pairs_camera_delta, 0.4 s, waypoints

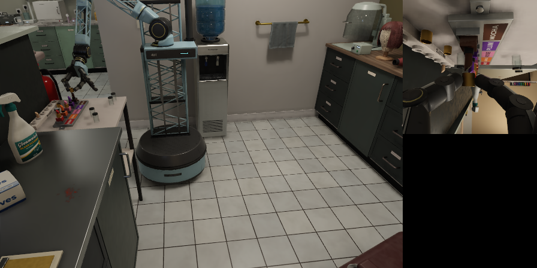R -736 -265 1540, 1 89 -45, 100 -2 -3, 18, tips 0 -23 176, 30 120 161, 0 17 178, -30 120 161. Base. Camera 1486, -2 -87 -50

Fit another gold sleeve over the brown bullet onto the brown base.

position x=+0 y=+19 z=+11 rotation rx=-0.4 ry=+0.2 rz=-0.3 grip=-3 thumb thumb_x=+0 thumb_y=+1 thumb_z=-1 index index_x=+0 index_y=+2 index_z=-2 middle middle_x=+0 middle_y=-2 middle_z=-1 ring ring_x=+0 ring_y=+3 ring_z=-3
